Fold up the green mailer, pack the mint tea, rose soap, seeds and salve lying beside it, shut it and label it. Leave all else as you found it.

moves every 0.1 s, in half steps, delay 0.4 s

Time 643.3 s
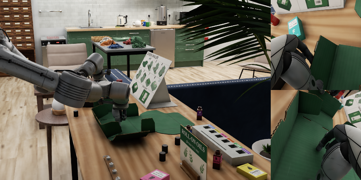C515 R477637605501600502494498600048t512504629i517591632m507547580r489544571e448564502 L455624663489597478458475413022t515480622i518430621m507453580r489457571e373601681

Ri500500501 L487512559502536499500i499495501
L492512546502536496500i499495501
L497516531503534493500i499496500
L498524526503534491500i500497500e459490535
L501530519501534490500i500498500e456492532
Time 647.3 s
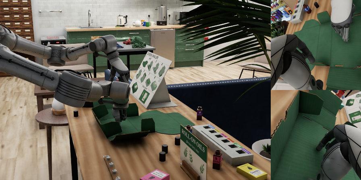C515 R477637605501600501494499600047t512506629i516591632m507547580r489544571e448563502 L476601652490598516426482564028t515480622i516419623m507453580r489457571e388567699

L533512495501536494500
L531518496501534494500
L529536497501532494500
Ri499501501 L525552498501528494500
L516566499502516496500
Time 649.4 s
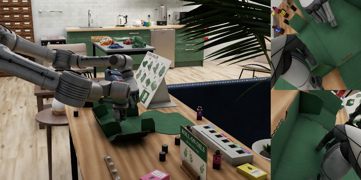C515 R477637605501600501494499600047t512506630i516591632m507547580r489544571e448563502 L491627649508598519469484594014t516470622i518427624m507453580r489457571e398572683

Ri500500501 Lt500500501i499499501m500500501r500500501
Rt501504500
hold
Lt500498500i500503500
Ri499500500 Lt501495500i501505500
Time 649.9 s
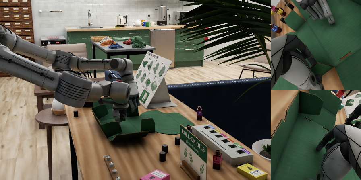C515 R477637605501600501494499600047t512506630i516591632m507547580r489544571e448563502 L492630649509598519469484594010t517468622i518431624m507453580r489457572e398573683

Lt501495500i501505500
Lt501495500i501505500
Lt501495500i500505500
Lt501495500i500505500
Ri500499501 Lt501495500i500505500
Lt500499500i501505500
Lt500497499i500502499r500500499
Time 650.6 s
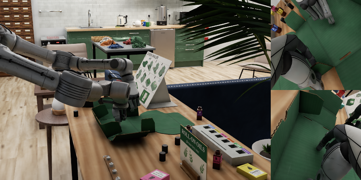C515 R477637605501600501494500600047t512506630i516592631m507547580r489544571e448563502 L492630649509598519469484594000t518462622i519437624m507453580r489457572e398573683

Ri500498501 Lt501489495i502508494m500500498r500500497
Lt502480491i503516489m500500496
Ri499498502 Lt503476488i504520487r500500497
Lt503477489i504519488m500500497r500500497
L496498501t503477489m500500497r500500497
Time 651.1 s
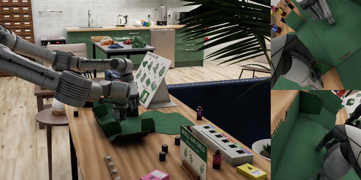C515 R477637605501600501494500600047t512506630i516592631m507547580r489544571e448563502 L492630649509598520469484594000t518459622i520443623m507453580r489457571e398573683

Rt501504500 L489494498499500498500t503477488m500500497r500500497
L481492493t503477488m500500497r500499497
L472492490501500497500t502477488m500500497r500499497
R495536496 L465494487t503476488m500500497r500499497
L460500484502500499500t503476488m500500497r500499497
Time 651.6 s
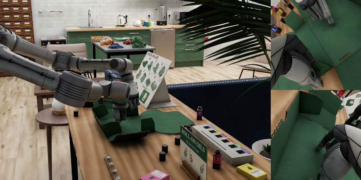C515 R477637605501600501494499600047t512506630i516591632m507547580r489544571e448563502 L491630649509598519469484594000t518458622i520444623m507451576r489457566e397573684

L460506484501500497500t503476487i504518488m500500497e474512522
L460512484t503475487m500500497r500499499
R497536495i499499500 L464520486500500500500t503475487r500498499
L469524487500500500500t503475487
L473526489t503475487i504517489
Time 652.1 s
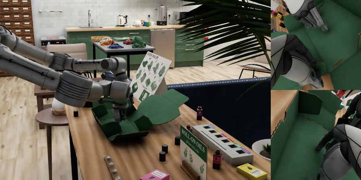C515 R476637605501600501494499600047t512506630i517591632m507547580r489544571e448563502 L483628646513597521468484594000t518458623i520445622m507449572r489455561e390576690

Rt501504500 L477528491497502499500t503475487
R497534495 L484526494t503475487m500502499
Ri498497501 L489522495498500501500t503475487
Rt501504500 L493518497t503475487
Lt503475487i503516490
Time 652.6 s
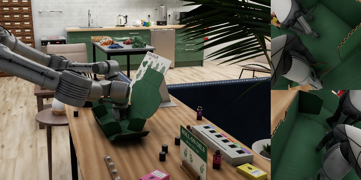C515 R476637605501600500493500600047t512506630i517592632m507547580r489544571e448563502 L476632643515596521469484594000t518459623i520445622m507448571r489453560e384580693

Lt503475487
Lt503475487m500502499
Lt503474487
L496516501t503474487i503515490
L494526499t504474487
Rt501505499 L493532500t504474487
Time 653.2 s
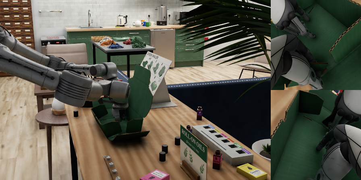C515 R476637605501600500493500600046t512507631i516592632m507547580r489544571e448563502 L475634643516596522469484594000t518459622i520446622m507449570r489453559e384581693

L493534504499498503500t503475488i504517488
Ri499496501 L494534506t503474488m500502499
R498536497 L494536506495498503500t503474488
R498538497i499495501 L496534508t503474487m500501498
L497532509t503474487r499500503
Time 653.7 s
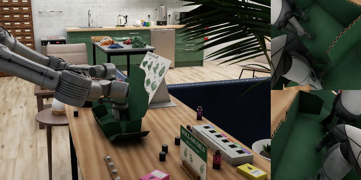C515 R476637605501600501493500600045t512508630i516592632m507547580r489544571e448563502 L474635642517596523468483593000t518460623i520446622m507449570r490453558e383583693

Ri499494500 L497532509t503474487
Ri500494500 Lt503473488m500501499
Lt503473488
R498518497t500500503i500496504 Lt503473488
R497474499t499498503i499500505 L497534509t503473488
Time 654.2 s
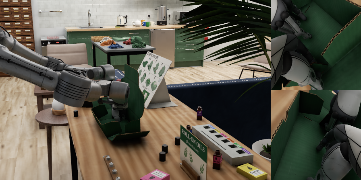C515 R476637605501600501493499600045t512509630i516592632m507547580r489544571e448563502 L474636642519595524468483593000t518461622i520447621m507450569r490454557e382584692

R498430501498500501500i500502505 L497536509t503473488
R497396507t499497501i501504501 L495534511t503473488
R496394498501502502500i501504499e513436479 Lt503473488
R499402484502508503500t500498501 Lt503473488
R502424463502518503500 Lt503473488
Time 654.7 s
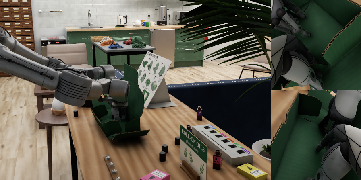C515 R476630605501600500494500600047t512507633i515593637m507547580r489544571e449560500 L474636642518595523468483593000t518461622i520447620m507451568r489454556e382584693

R503458443503528505500 Lt503473488
R505482432506534508500 Lt503473488
R506496426506536508500 Lt503473488
R506498426506536506500 Lt503473488
R504498427506534506500 Lt503473488
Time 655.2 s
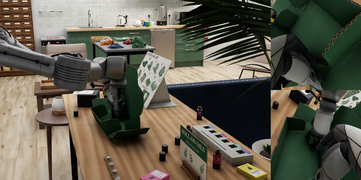C515 R475607597499600503507497600051t511504634i516597636m507547580r489544571e448547488 L474636642518596522468484593000t518461622i520447620m507451568r489454556e381584693

R503498426506536508500 Lt503473488
R504498427506536508500 Lt503473488
R505498429506534506500 Lt503473488
R504500430504534507500 Lt503473488
R506502433504536507500 Lt503473488
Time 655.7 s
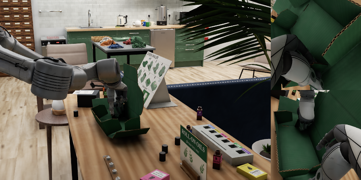C515 R476605576495599510541493591051t511504634i516597636m507547580r489544571e437548467 L474636642518596523468484593000t518461622i520447620m507451568r489454556e381584693

R509504441503536508500 Lt503473488
R510510450502536511500 Lt503473488
R514516459501534512500 Lt503473488
R515518466499534510500e485508488 Lt503473488
R517520472501534512500e492508496 Lt503473488
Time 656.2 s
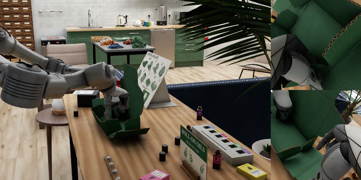C515 R477605557493598517569492572051t511504634i516597636m507547580r489544571e424548452 L474636642518596523468484593000t518461622i520447620m507451568r489454556e381584693

R517522474499534513500 Lt503473488
R518522476499534513500 Lt503473488
R514518481499528510500 Lt503473488
R506510491499514506500 Lt503473488
Lt503473488
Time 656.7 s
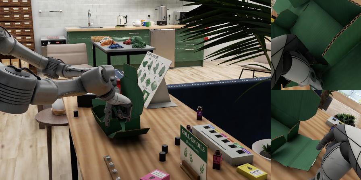C515 R481610547489597522589501545051t511504634i516597636m507547580r489544571e420550449 L474636642518596523468484593000t518461622i520447620m507451568r489454556e381584693

R502500503 L496532508t503473488
L496534508t503473488
L496534508497498507500t503473488
L497534507501498509500t503473488
L496534505504500509500t503473488
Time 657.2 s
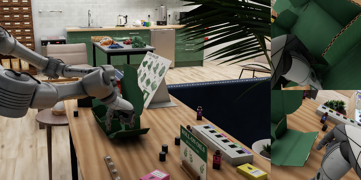C515 R483612544487596523594505533051t511504634i516597636m507547580r489544571e420552449 L474636642518596523468484593000t518461622i520447620m507451568r489454556e381584693

L496534505504500509500t503473488
L496534505503500508500t503473488
Lt503473488
Lt503473489i503515491
L494530506t503473489
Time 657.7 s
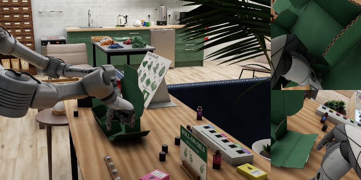C515 R483612544487596523594505533051t511504634i516597636m507547580r489544571e420552449 L474637642516595527468480592000t518461622i520447620m507451568r489454556e383583692

Lt503473489
R499516503499500503500t499496500i500504500 Lt503473489
R502550503502502511500t499492500i501508500 L494526506t503473489
R503576505506502516500t498490500i500510500 L494530506t503473489
R503584508507500517500t498490499i500510499 Lt503473489
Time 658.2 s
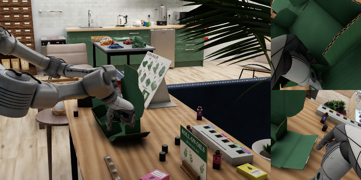C515 R483612544487596523594505533051t511504634i516597636m507547580r489544571e420552449 L474638642514595527468479592000t518461622i521447619m507451568r489453560e384583691

R497572521506500513500i500506499 L494532506t503473489
R487550542506502506500 Lt503473489
R479528558508502497500 Lt503473489
R476514562506502491500i500501500 L494528506t503473489
R477504556504500488500 L496528505t503473489
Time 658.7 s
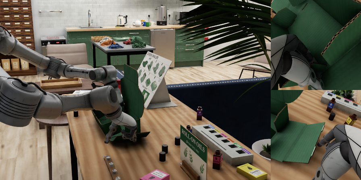C515 R483630547475593528593516533071t509491633i516611635m507547580r489544571e421562453 L474638642514595527468479592000t518461622i521447619m507451568r489453560e384583691

R480492549503500483500 L496528505t503473489
R481482544499502481500e495534518 L496530505t503473489
R482472541494508477500 Lt503473489
R482468541490512475500 L494530506t503473489
R481472544486514476500 Lt503473489
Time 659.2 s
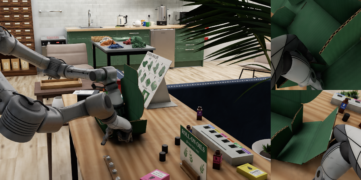C515 R478633561482593533594506533072t509490633i516611635m507547580r489544571e420575459 L474639642514595527468479592000t518461621i521447620m507451568r489453560e384583691

R481478547487516480500i501502500 Lt503473489
R482482546487516485500 Lt503473489
R486484543488516489500i502502500 Lt503473489
R492484539489512488500 Lt503473489
R501482533491508487500e521510549 Lt503473489
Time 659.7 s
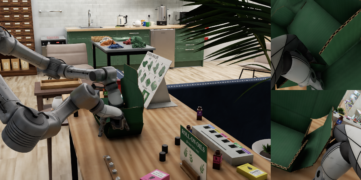C515 R474626572506597525597489522073t509490633i515611634m507547580r489544571e420586469 L474639642514595527468479592000t518461621i521447619m507451568r489453560e384584691

R510480532492506488500e522502543 Lt503473489
R514482532494504487500e520502540 Lt503473489
R512486535496502486500e516504538 Lt503473489
R507492539496498491500 L495532503t503473489
R499498542493494497500i504502500 Lt503473489
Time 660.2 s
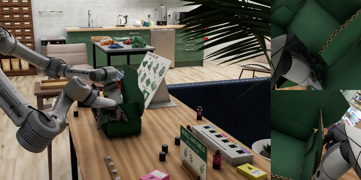C515 R473621581519597515597479512073t509490633i516611635m507547580r489544571e425592484 L474639642514595526468479592000t518462621i521447619m507451568r489453560e384584691

R497506538493490507500i504502500 Lt503473490
R501516533493486519500 Lt503473490
R506524523495484528500i505498501 Lt503473490
R509528511492484532500 Lt503473490
R508526502493486529500t500504501i504495502 Lt503473490
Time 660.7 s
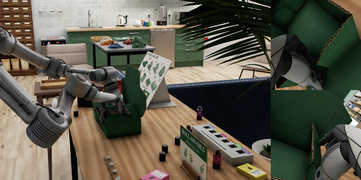C515 R475619589524596511596474514076t509489633i514615633m507547580r489544571e428592494 L474639642514595527468479592000t518462621i521447619m507451568r489453560e384583691

R506516498i503494503 Lt503473490
Ri501493503e507490496 Lt503473490
R501508497498498504500t501504501i500493502 Lt503473490
Ri500492502 Lt503473490
Ri499494502 Lt503473490
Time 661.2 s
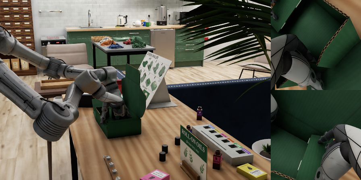C515 R475623592503600508596495526077t509489632i520616633m507547580r489544571e432588495 L474639642514595527468479592000t518462621i521447619m507451568r489453560e384583691

Lt503473490
Lt503473490
R502506496i498499500 Lt503473490
R503504491494488506500i497500500 Lt503473490
R505500482489474509500 Lt503473490
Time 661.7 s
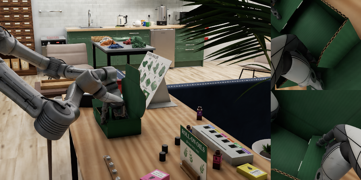C515 R475623592503600508596495527071t509490633i521610636m507547580r489544571e433587495 L474639642514595527468479592000t518462621i521447619m507451568r489453560e384583691

R507498478487468513500t500503500i496500500 Lt503473490
R506496477487468513500i496499500 Lt503473490
R506496477486468512500i495498500 Lt503473490
R506498477488466511500i495497500 Lt503473490
R507500478491466508500 Lt503473490
R509502477494466506500t500498501 Lt503473490
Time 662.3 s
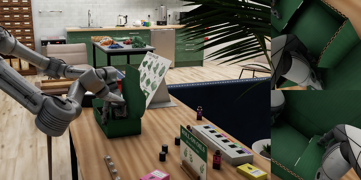C515 R475623589496600501589503545071t509493633i519613634m507547580r489544571e436579490 L474639642514595527468479592000t518462621i521447619m507451568r489453560e384583691

R509502477498464504500t499497500 Lt503473490
R509504477498464504500 Lt503473490
R509504477498466504500t500498500 Lt503473490
R510506479498464504500e508464483 Lt503473490
R510506479498464501500i499497501e508464487 Lt503473490
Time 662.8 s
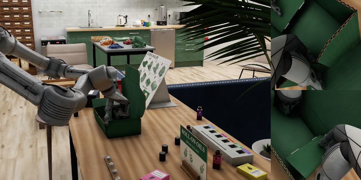C515 R477621584492599491569512571071t509492633i515612634m507547580r489544571e439570484 L474639642514595527468479592000t518462621i521447619m507451568r489453560e384583691

R511508481500466500500 Lt503473490
R512508482501466502500i500495502 Lt503473490
R513508484502464503500i501493502 Lt503473490
R514508486504464502500 Lt503473490
R515508487504464499500i502490503 Lt503473490
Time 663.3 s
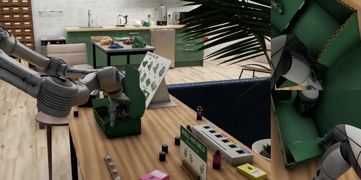C515 R479621579496599489541512591075t509490633i514615633m507547580r489544571e441562479 L474639642514595527468479592000t518462621i521447619m507451568r489453560e384583691

R514508488503464501500i502489504 Lt503473490
R515508490504464502500i502488504 Lt503473490
R516510492504464502500i503487505 Lt503473490
R516510494504464502500i503486505 Lt503473490
R516510494504464502500i503485505 Lt503473490
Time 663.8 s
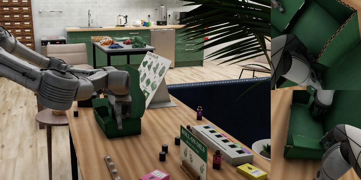C515 R483622576500600493508507599076t509490633i515617632m507547580r489544571e442557479 L474639642514595527468479592000t518462621i521447619m507451568r489453560e384583691

R514512493504464502500i503485505 Lt503473490
R509510492501476502500i504485505 Lt503473490
Ri504484505 Lt503473490
Ri504484505 Lt503473490
Ri505483505 Lt503473490
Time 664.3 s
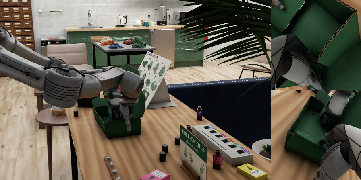C515 R487623576501600500474500597075t509490633i515616633m507547580r489544571e445558486 L474639642514595527468479592000t518462621i521447619m507451568r489453560e384583691

Lt503473490
R502512492494498502500i505482505 Lt503473490
R502518492493498500500 Lt503473490
R499522491492498498500i505481505 Lt503473490
R499526491488498496500 Lt503473490
R498526494478498496500i504480506 Lt503473490
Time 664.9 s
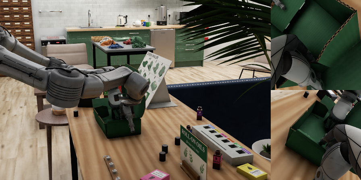C515 R488624576501600502468499595075t509490633i515615633m507547580r489544571e445558487 L474639642514595527468479592000t518462621i521447619m507451568r489453560e384583691

R498526497468498492500i504478506 Lt503473490
R497522499463500488500i504475507 Lt503473490
R499518498461500488500i503473507 Lt503473490
R500522493468500492500i503473507 Lt503473490
Ri502473506 Lt503473489
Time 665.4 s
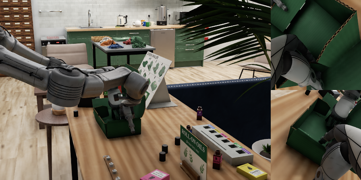C515 R488625577503600494468506594077t509490633i517618632m507547580r489544571e447557490 L474639642514595527468479592000t518462621i521447619m507451568r489453560e384583690

Ri502473506 Lt503473489
Lt503473490
Rt500504501i501483505 Lt503473490
R503522483483500497500t501507501i500494502 Lt503473490
R503514486t502510501i500497501 Lt503473490
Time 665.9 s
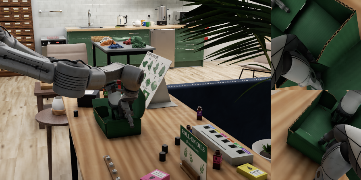C515 R487623579508598480468522592075t509490633i517614634m507547580r489544571e449554494 L474639642514595527468479592000t518462621i521447619m507451568r489453560e384583690

R502510489482500495500t502510500 Lt503473490
R502504492483500497500t501509500i500494502 Lt503473490
R501504494t499502501i500485505r500500499 Lt503473490
R501504494t499500501m500500498r500500498 Lt503473490
R501506494492500498500t499499501m500500497r500500497 Lt503473490
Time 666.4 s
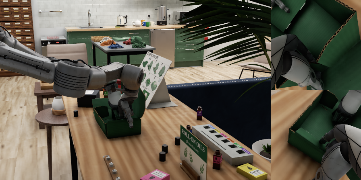C515 R487622578509597476469525592067t510500634i516620631m507547580r489544571e449553495 L474639642514595527468479592000t518462621i521447619m507451568r489453560e384583691

Rt500507500i501480506 Lt503473490
R503510493t500508499i501478506m500500497r500501498 Lt503473490
Rt500508499i501478506r500501498 Lt503473490
R505512489t499505499i501477505m500501498 Lt503473490
R504512488t500507499i502474504r500500498 Lt503473490
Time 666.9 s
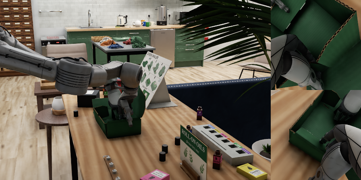C515 R487622578510596473469529590062t511504635i515618632m507547577r489544568e450552496 L474639642514595527468479592000t518462621i521447619m507451568r489453560e384583691

R504514488t499504499i501476504m500500499 Lt503473490
R505514487t499498500i502481504 L494532506t503473490
Rt498496500m500500501r500500501 Lt503473490
Rt499496500 Lt503473490
Rt499499500 Lt503473490
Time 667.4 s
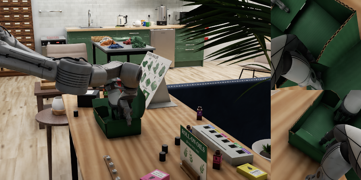C515 R487622579510596473468528590049t513516634i515614632m507547575r489544566e450552496 L474639642514595527468479592000t518462621i521447619m507451568r489453560e384583691

Rt499500500r500500501 Lt503473490
Rt499500500 Lt503473490
Rt499500500 Lt503473490
R505516487t499500500 Lt503473490
R504522488489500498500t499500500 Lt503473490
R504526488485500496500t499500500 Lt503473490
R505528487t499500500 Lt503473490
